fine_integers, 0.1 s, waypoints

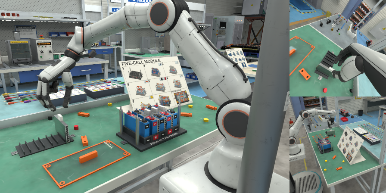R 653 325 145, 0 0 -100, -6 100 0, 29, tips 22 41 177, 33 91 178, 9 91 178, -14 57 93, -30 55 84. Base. Camera -211 521 438, 77 -56 -30, -58 -81 1
65258,32465,14523,-917,31398,-23,2894,2185,4112,17699,3349,9141,17793,871,9132,17769,-1367,5712,9333,-3045,5516,8448,0,0,0

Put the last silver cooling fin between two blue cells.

65233,32463,14208,-879,31302,96,2939,2176,4121,17698,3344,9086,17788,869,9135,17765,-1372,5707,9339,-3018,5513,8446,9,-44,0
